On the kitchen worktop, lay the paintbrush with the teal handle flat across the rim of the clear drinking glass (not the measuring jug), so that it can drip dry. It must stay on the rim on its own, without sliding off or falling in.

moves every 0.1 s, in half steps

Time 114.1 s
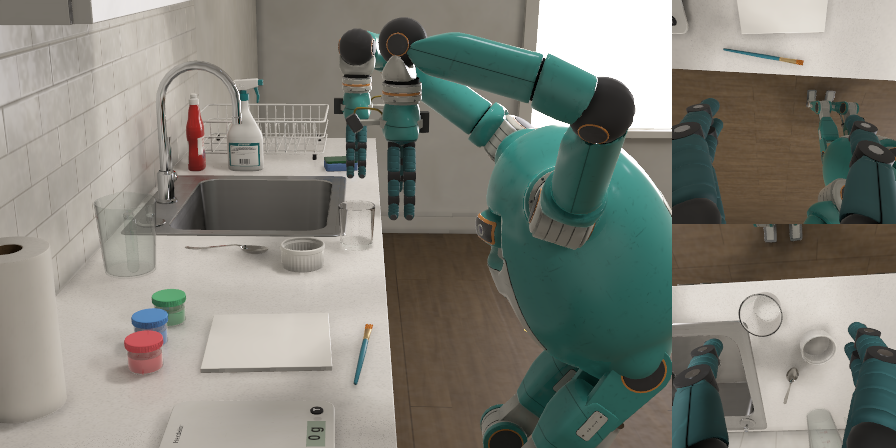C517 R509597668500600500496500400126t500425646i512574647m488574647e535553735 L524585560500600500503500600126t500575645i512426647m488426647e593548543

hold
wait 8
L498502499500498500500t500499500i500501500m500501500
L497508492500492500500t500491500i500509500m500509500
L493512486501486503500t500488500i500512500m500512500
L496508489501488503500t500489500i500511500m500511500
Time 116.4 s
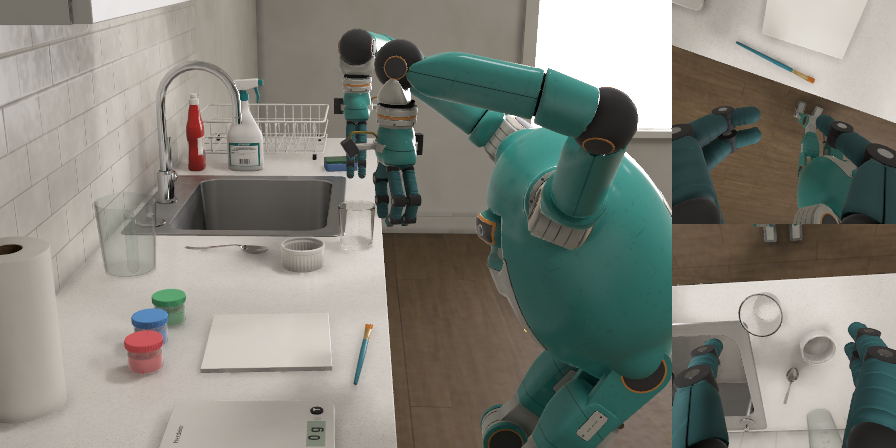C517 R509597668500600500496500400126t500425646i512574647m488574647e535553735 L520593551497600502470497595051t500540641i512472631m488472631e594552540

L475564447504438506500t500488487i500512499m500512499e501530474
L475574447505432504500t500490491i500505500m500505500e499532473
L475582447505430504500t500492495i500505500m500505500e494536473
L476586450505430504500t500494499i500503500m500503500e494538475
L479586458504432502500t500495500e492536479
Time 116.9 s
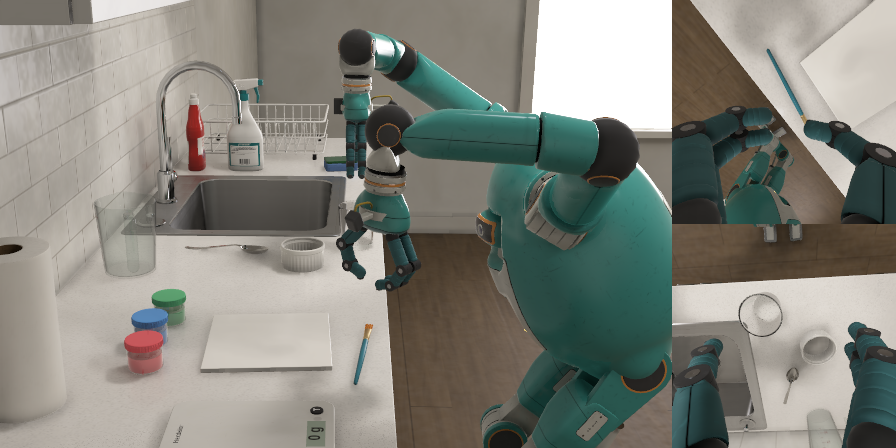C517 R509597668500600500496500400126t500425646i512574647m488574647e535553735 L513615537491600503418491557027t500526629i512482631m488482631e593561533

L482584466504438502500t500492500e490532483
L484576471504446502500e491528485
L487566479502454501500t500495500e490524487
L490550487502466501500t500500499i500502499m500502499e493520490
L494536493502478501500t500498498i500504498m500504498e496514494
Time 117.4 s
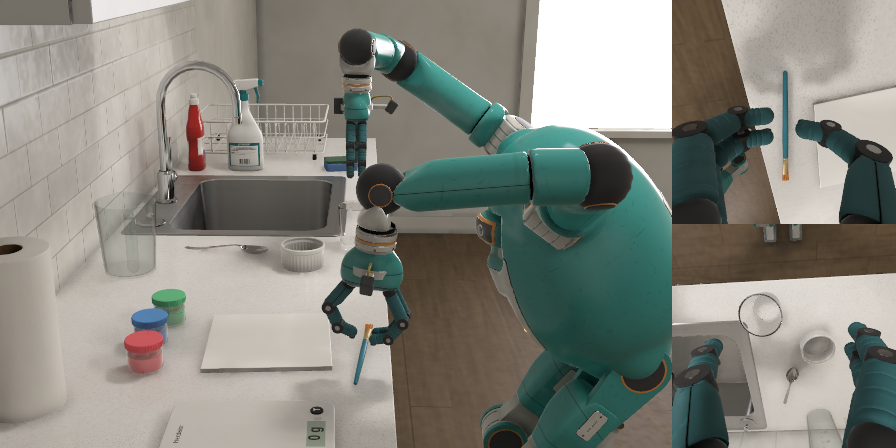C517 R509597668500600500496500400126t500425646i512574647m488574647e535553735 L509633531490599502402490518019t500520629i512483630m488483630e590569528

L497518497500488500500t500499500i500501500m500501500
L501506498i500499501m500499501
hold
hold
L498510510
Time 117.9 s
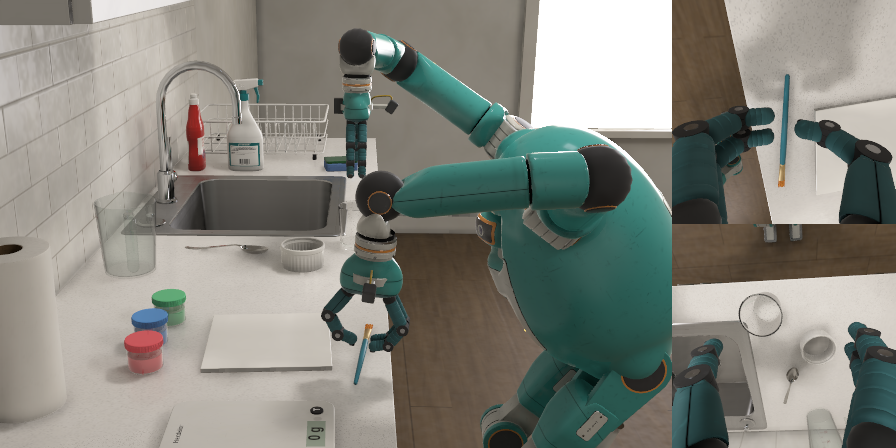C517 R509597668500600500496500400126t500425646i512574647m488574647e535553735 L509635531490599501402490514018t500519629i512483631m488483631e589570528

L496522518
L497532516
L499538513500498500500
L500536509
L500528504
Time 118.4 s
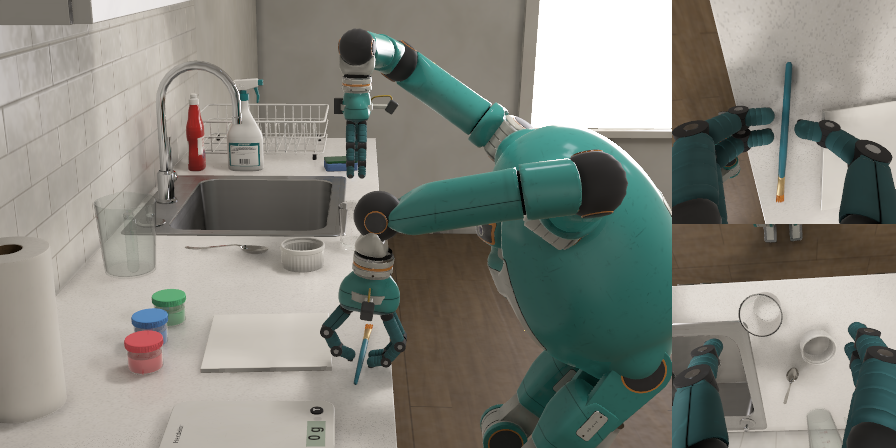C517 R509597668500600500496500400126t500425646i512574647m488574647e535553735 L509643535490599501401490513018t500519629i512483631m488483631e588572528

L499520502
L500514500
L500506500
hold
hold
L500502500t500495500i500505500m500505500
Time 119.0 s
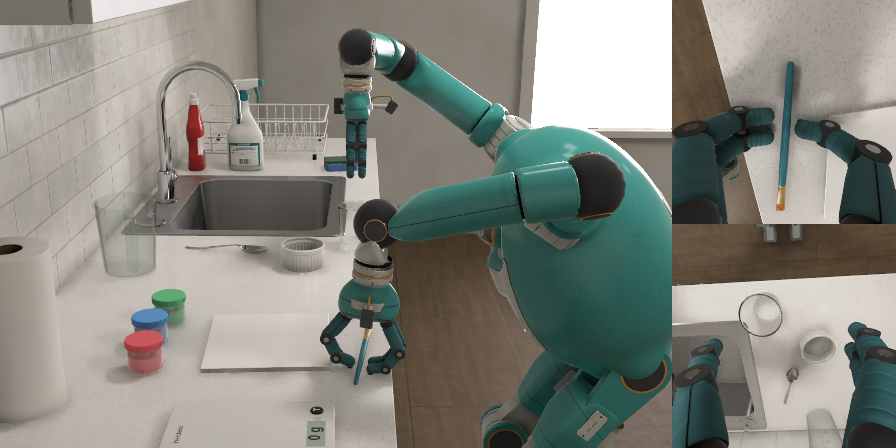C517 R509597668500600500496500400126t500425646i512574647m488574647e535553735 L508646535490599501401490513018t500518629i512483630m488483630e587572527

L500504500
Lt500495500i500505500m500505500
Lt500497500i500505500m500504500
Lt500497500i500504500m500504500
Lt500497500i500504501m500504501
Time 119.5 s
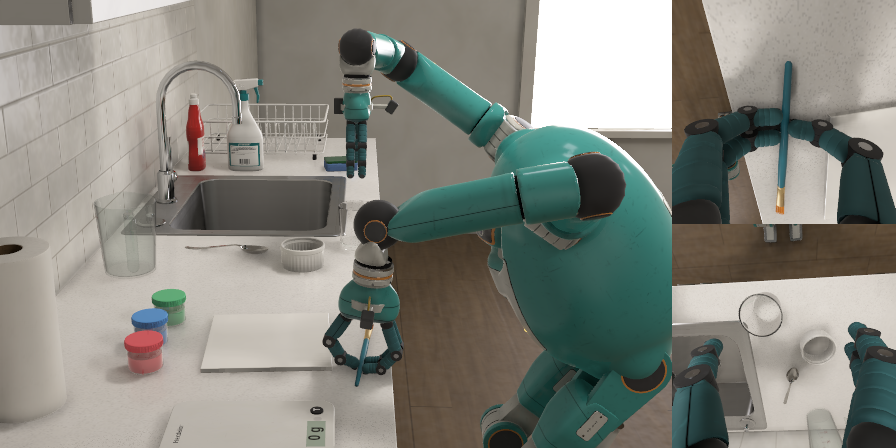C517 R509597668500600500496500400126t500425646i512574647m488574647e535553735 L508646535490599501401490513004t500512630i512491630m488491630e587572527

Lt500501500i500504501m500504501
Lt500500499i500499500m500499500
Lt500497498i500500499m500500499
Lm500500499
Li500502499m500502499
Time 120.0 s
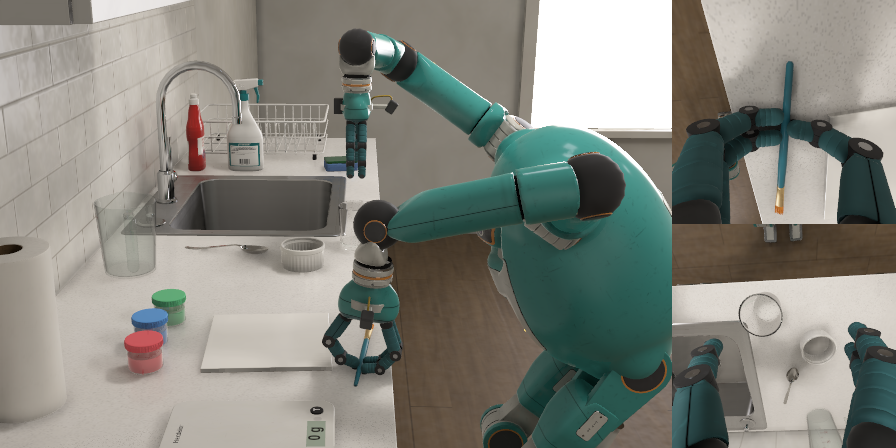C517 R509597668500600500496500400126t500425646i512574647m488574647e535553735 L508646535490599501401490513002t500511629i512492630m488491630e587572527

hold
R501500503 L500500500
R502500521 L502488501
R503500543 L504472502
R503500567 L504448506
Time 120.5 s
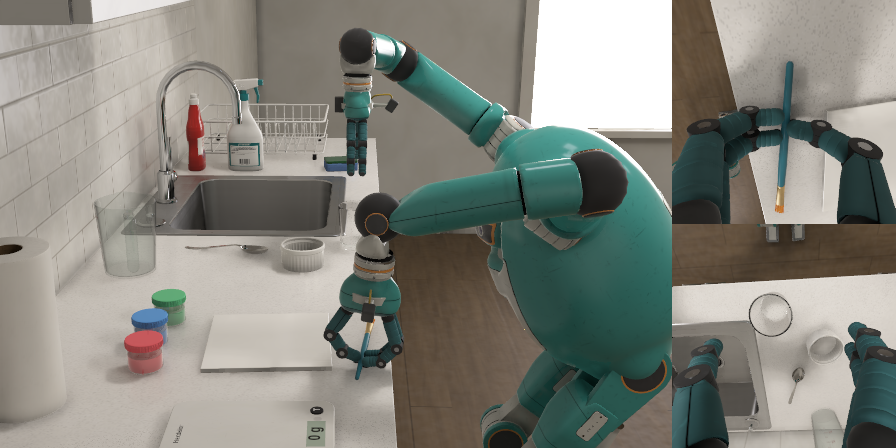C517 R510597674500600500496500400126t500425646i512574647m488574647e536554740 L509642535490599502401490513002t500511629i512492630m488492630e588571528

R504500585e525506572 L504434515
R504500594e532508580 L504426535
R505498596e537512580 L502424554
R504500594 L502434573499500497500
R505500583 L499448585
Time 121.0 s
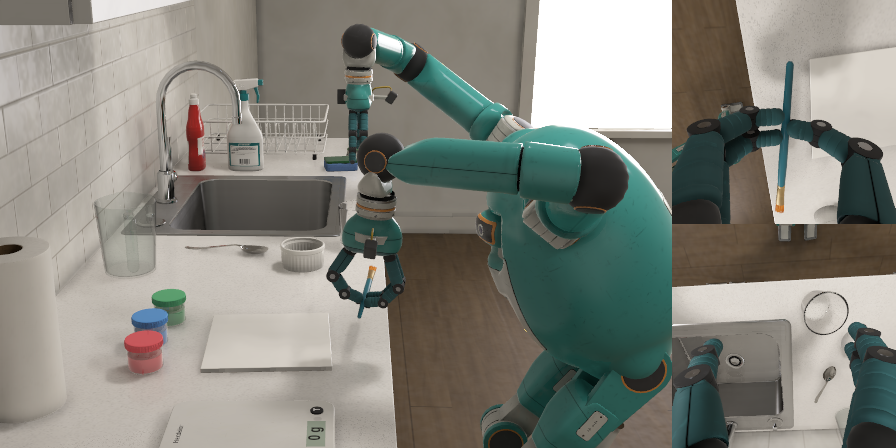C517 R511597699500600499496499400126t500425646i512574647m488574647e545557761 L510623549490600501401490513002t500511629i512492630m488492630e588570528

R503500563 L496460592502500496500
R502500545 L496468597502500496500e415580490
R501500522 L495478599500500496500e404574503
L496482601e403548520
L496486601500500496500e414520530
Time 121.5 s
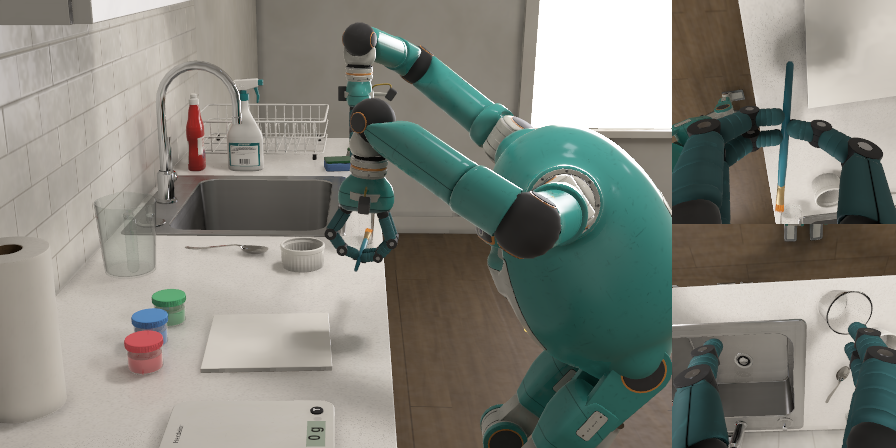C517 R512597708500600500496500400126t500425646i512574647m488574647e549560768 L509615576493600500401493513002t500511629i512492630m488492630e566587528

L496488601e424494538
L496490603502500496500e428484544
L497492604502500496500e432476550
L498496602502502496500e439468554
L496498601e444466556
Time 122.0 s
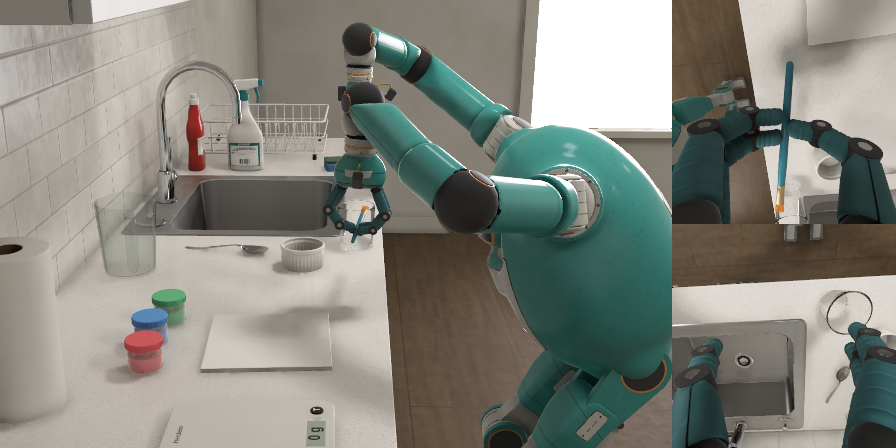C517 R512597707500600500496500400126t500425646i512574647m488574647e549559768 L509614604496600500401496514002t500511629i512492630m488492630e547582541

L496498603501500498500e440472565
L496500601501500498500e446472568
L496502601502500496500e448476573
L496502601
L496506601501500498500
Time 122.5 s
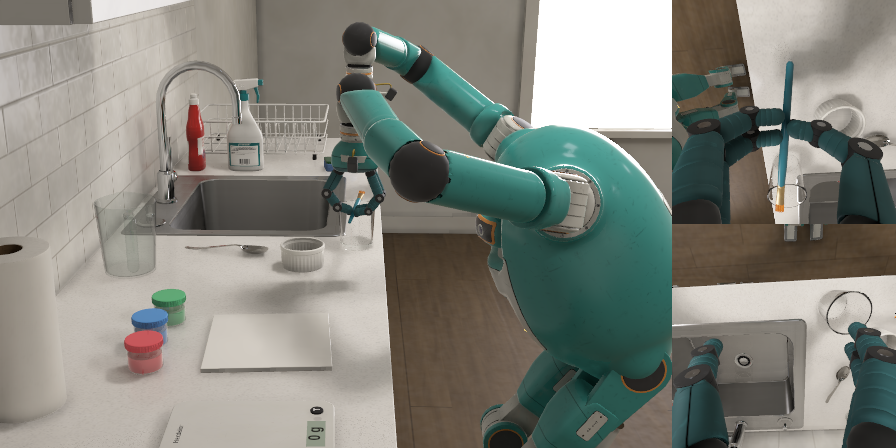C517 R512597707500600500496500400126t500425646i512574647m488574647e549559768 L508614632499600500401499514002t500511629i512492630m488492630e531575561

L496508601
L497508591501500498500
L499508576
L500508559
L499506541
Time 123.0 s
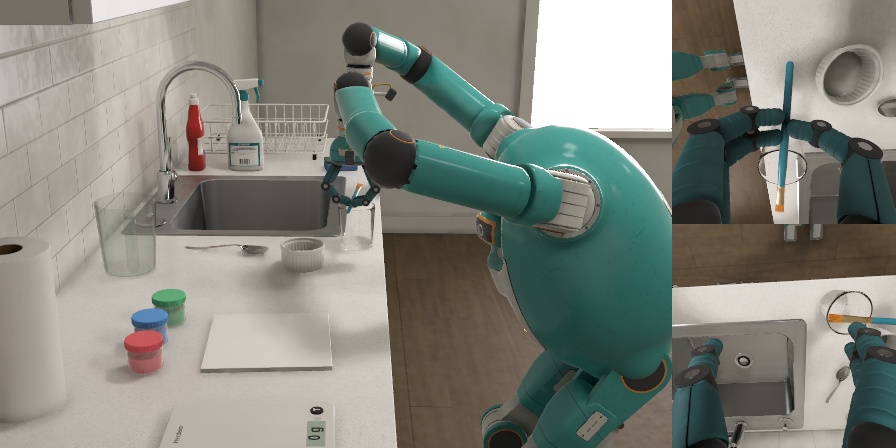C517 R512597708500600500496500400126t500425646i512574647m488574647e549559768 L508616652501600500401501514002t500511629i512492630m488492630e522575581

L499504522
hold
hold
hold
L502506514499500502500
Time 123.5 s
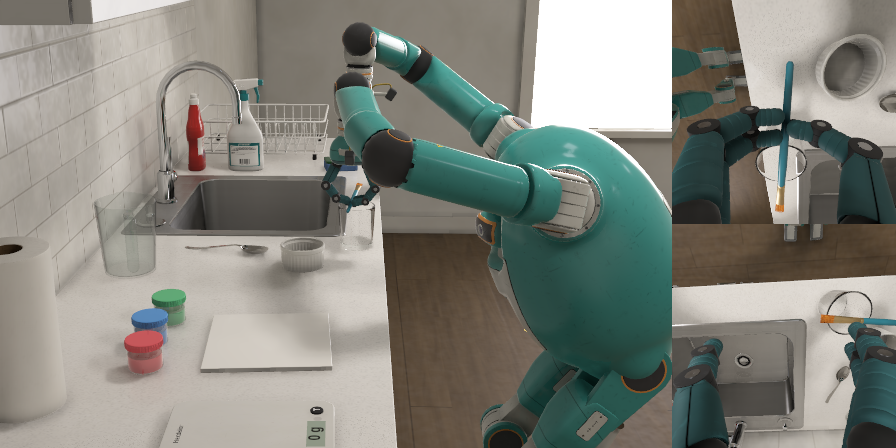C517 R512597707500600500496500400126t500425646i512574647m488574647e549559768 L508616655500600500401500514002t500511629i512492630m488492630e521576583

L505514528497500501500
L505520528
L504524521
L501522512
L500514504
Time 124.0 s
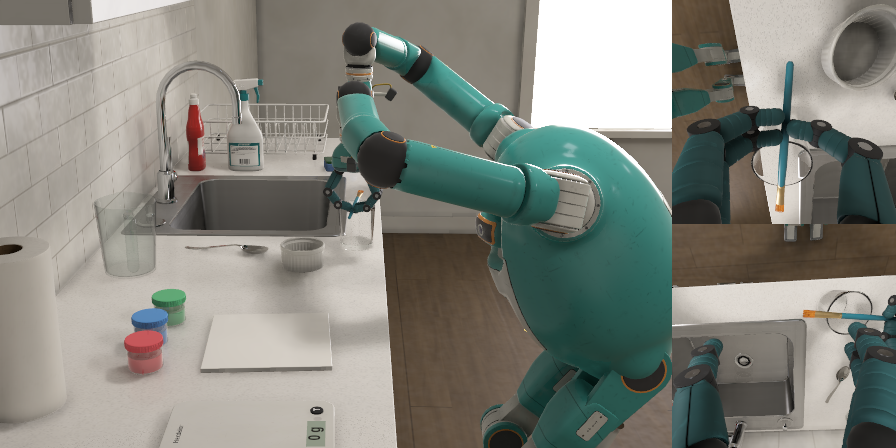C517 R512597707500600500496500400126t500425646i512574647m488574647e549559768 L509622661500600499401500514002t500511629i512492630m488492630e520577589

L500506500
L500502500
hold
hold
Lt500499500
Lt500499500i500501500m500501500
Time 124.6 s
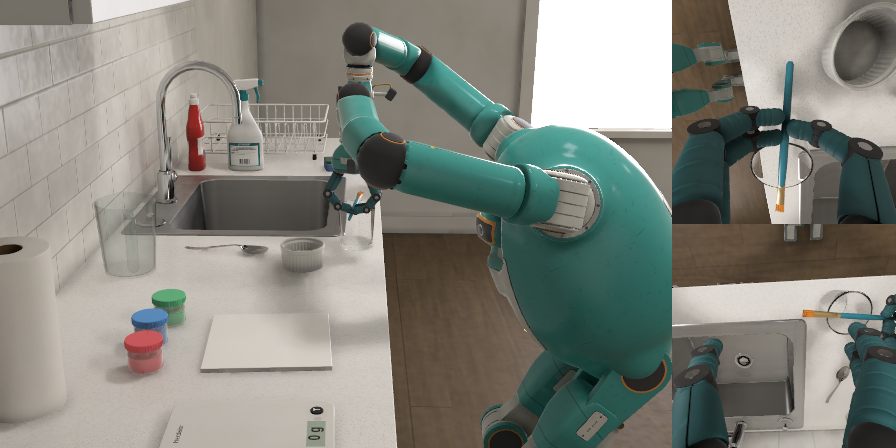C517 R512597708500600500496500400126t500425646i512574647m488574647e549559768 L508622661500600499401500514002t500511629i512492630m488492630e520578589

Lt500502500i500498500m500498500
Lt500503500i500497500m500497500
Lt500505500i500494500m500495500
Lt500512501i500486501m500487501
Lt500515501i500483501m500483501
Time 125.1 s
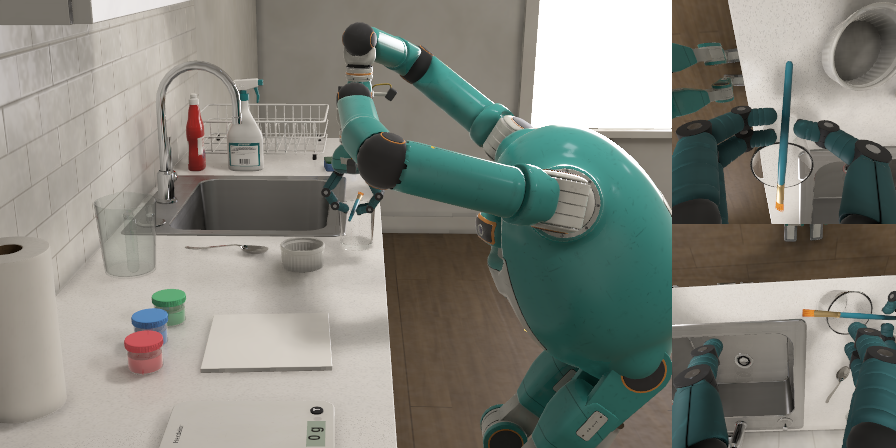C517 R512597708500600500496500400126t500425646i512574647m488574647e549559768 L509622661500600499401500514020t500520630i512483631m488483630e520578589

hold
hold
hold
L502492501
L503480499t500500499
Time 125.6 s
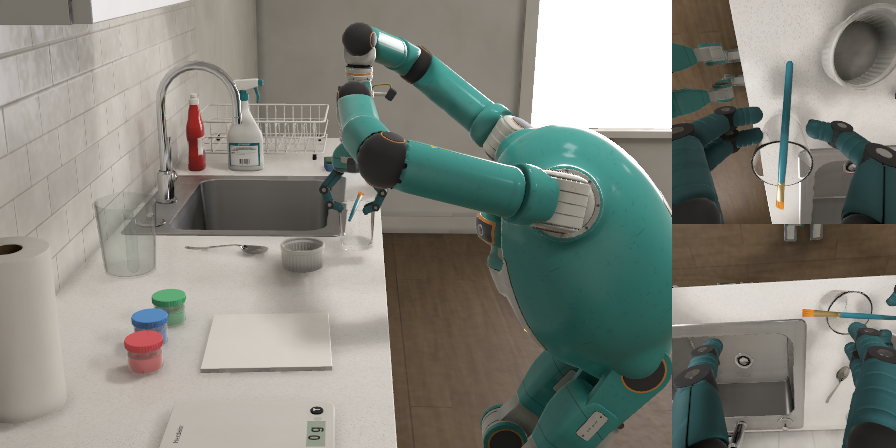C517 R512597707500600500496500400126t500425646i512574647m488574647e549559768 L509621661500600499401500514040t500529630i512473631m488472631e520578589

L506464496
L513450490e512464497
L527442484498500499500e524442486
L543438473e528442475
L552442466
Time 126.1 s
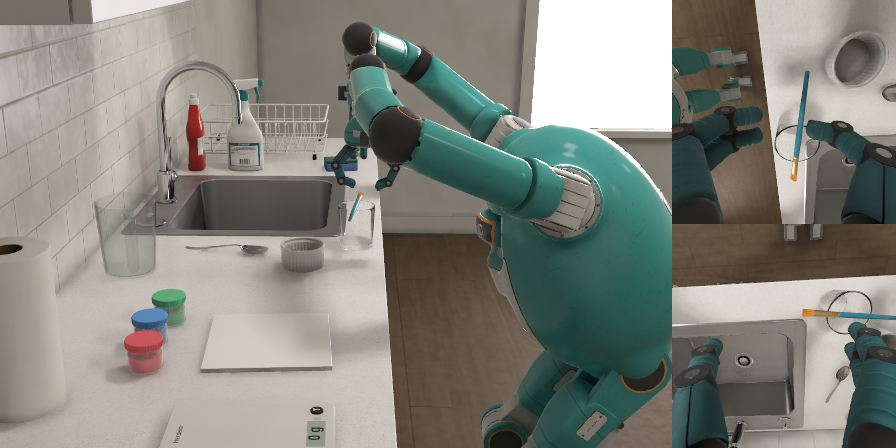C517 R512597708500600500496500400126t500425646i512574647m488574647e549559768 L516606656500600498401500514040t500529629i512472631m488472631e524566586

L553456465
L547468468
L538478473
L525488483
hold
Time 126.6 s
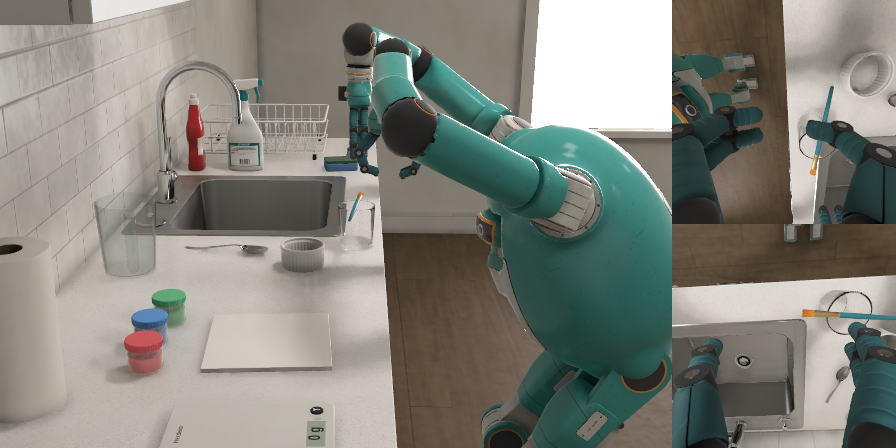C517 R512597707500600500496500400126t500425646i512574647m488574647e549559768 L526600649500600498401500514040t500529629i512472631m488472631e529562578

hold
L499500502
hold
hold
hold
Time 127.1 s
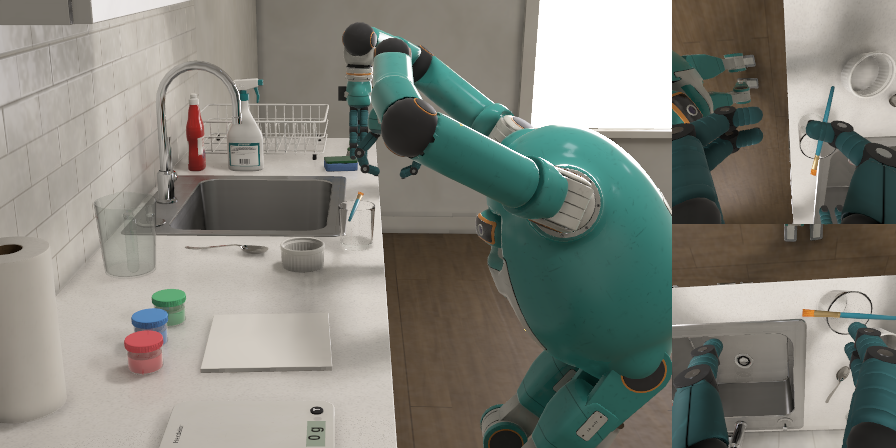C517 R512597707500600500496500400126t500425646i512574647m488574647e549559768 L526600649500600498401500514040t500529629i512472631m488472631e529562578

hold
hold
hold
hold
hold
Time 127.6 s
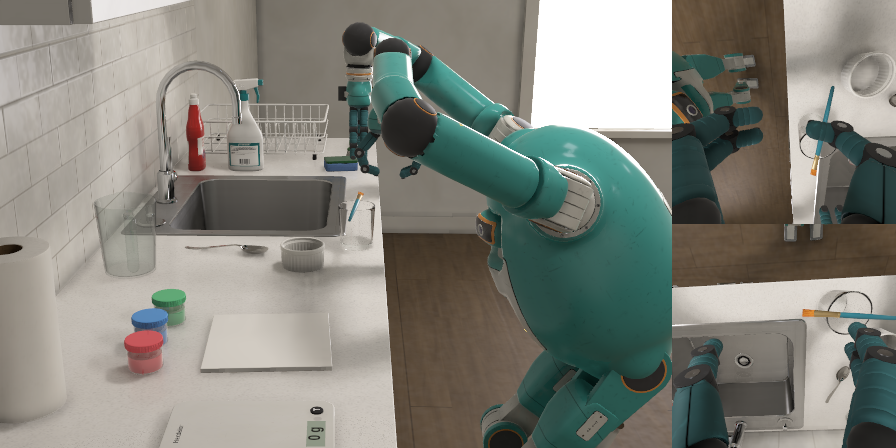C517 R512597707500600500496500400126t500425646i512574647m488574647e549559768 L526600649500600498401500514040t500529629i512472631m488472631e529562578

done
